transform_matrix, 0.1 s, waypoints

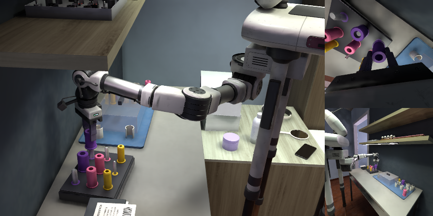R 661 437 922, 1 0 -100, 92 -39 0, 36. Base. Camera -20 1201 1555, 41 -79 -46, -88 -47 3
matrix: 0.390 0.921 0.005 0.661 0.921 -0.390 0.003 0.437 0.005 0.004 -1.000 0.922; gripper: 0.036
base: 0.000 0.000 0.000

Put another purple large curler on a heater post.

matrix: 0.389 0.921 0.008 0.661 0.921 -0.389 0.002 0.438 0.005 0.006 -1.000 0.884; gripper: 0.026
